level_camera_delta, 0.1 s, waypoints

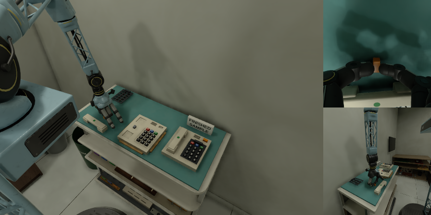R -324 867 856, 4 100 -4, 75 -6 -65, 7, tips 0 -17 158, 30 117 163, 0 13 160, -30 114 166. Base. Camera 896, 2 68 74, 100 -3 0

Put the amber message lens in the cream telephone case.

R500500500500499500498t500501500i500496503m500498499r500505496 B500500500
